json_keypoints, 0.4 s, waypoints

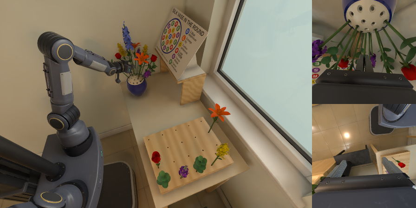R 282 -376 409, 0 0 -100, 0 100 0, 110. L 439 574 188, 62 60 -50, -70 72 0, 5. Base. Camera 458 -298 806, 8 63 -77, 98 -20 -6
{"right": {"points": [282.7, -376.4, 528.8, 282.4, -441.4, 408.8, 282.4, -311.4, 408.9]}, "left": {"points": [364.3, 501.4, 248.1, 430.2, 582.7, 188.2, 447.4, 565.2, 188.3]}, "base": [0.0, 0.0, 0.000]}

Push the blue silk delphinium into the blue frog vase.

{"right": {"points": [282.6, -376.4, 528.9, 282.4, -441.2, 408.8, 282.4, -311.2, 409.0]}, "left": {"points": [364.1, 501.1, 241.3, 431.6, 580.8, 181.3, 445.6, 566.5, 181.4]}}
